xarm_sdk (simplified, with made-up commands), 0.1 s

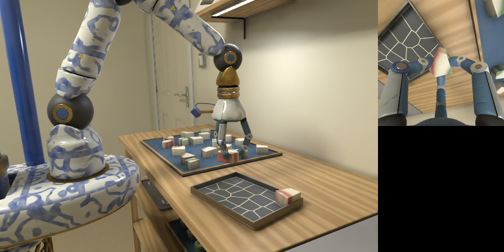R 448 -156 92, 1 0 -100, 82 58 1, 35, tips 0 -26 146, 22 12 146, -22 13 146. Base. Camera 61 -760 310, 40 90 -19, 91 -41 -4
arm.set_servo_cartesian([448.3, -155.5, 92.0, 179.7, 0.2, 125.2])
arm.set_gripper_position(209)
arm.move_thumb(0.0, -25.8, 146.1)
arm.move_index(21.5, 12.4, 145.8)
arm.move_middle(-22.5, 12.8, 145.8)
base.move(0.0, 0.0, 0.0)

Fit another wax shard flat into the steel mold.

arm.set_servo_cartesian([437.4, -212.6, 85.1, 179.7, 0.2, 132.0])
arm.set_gripper_position(120)
arm.move_thumb(0.0, -20.3, 144.2)
arm.move_index(15.7, 7.8, 143.1)
arm.move_middle(-17.2, 9.4, 143.8)
base.move(0.1, 0.0, 0.0)
